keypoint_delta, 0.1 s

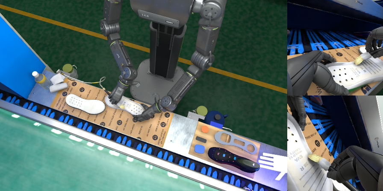R -190 1185 423, -41 91 -7, -32 -21 -92, 10, tips 14 24 105, 17 48 105, 4 45 105, -10 42 101, -23 42 92. L -59 1226 375, -66 65 39, 51 1 86, 70, tips 13 2 104, 18 -80 106, 4 -81 105, -10 -81 101, -23 -78 91. Base. Camera 1252, -2 93 36, 100 2 0

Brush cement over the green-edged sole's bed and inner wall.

R504500499496499491502502509t498524491i500488495m500493496r501496498l501500499 L500501500492499488507500513t499486501i500508501m500504500r500503500l497500500
